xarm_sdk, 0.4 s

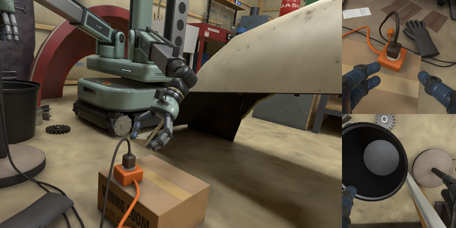R 668 52 454, 0 0 -100, 0 100 0, 126, tips 0 -75 146, 12 74 147, -12 74 147. L 514 732 213, 70 5 -71, 16 -98 8, 56, tips 0 37 145, 12 -36 147, -12 -36 146. Camera 937 1189 449, -73 -64 -24, -67 73 10
right.set_servo_cartesian([667.9, 52.1, 453.5, -179.9, 0.0, 179.9])
right.set_gripper_position(850)
right.move_thumb(0.0, -74.9, 145.6)
right.move_index(11.5, 73.6, 146.7)
right.move_middle(-11.5, 73.6, 146.7)
left.set_servo_cartesian([513.6, 732.0, 212.7, 173.3, -44.0, 14.0])
left.set_gripper_position(379)
left.move_thumb(0.0, 37.4, 145.3)
left.move_index(11.5, -35.7, 146.6)
left.move_middle(-11.5, -36.1, 146.4)

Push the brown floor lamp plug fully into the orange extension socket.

right.set_servo_cartesian([667.9, 52.2, 453.4, -179.9, 0.0, 180.0])
left.set_servo_cartesian([467.5, 675.1, 247.9, 173.3, -43.9, 13.9])
left.set_gripper_position(380)
left.move_thumb(0.0, 37.3, 145.3)
left.move_index(11.5, -36.1, 146.7)
left.move_middle(-11.5, -36.4, 147.0)
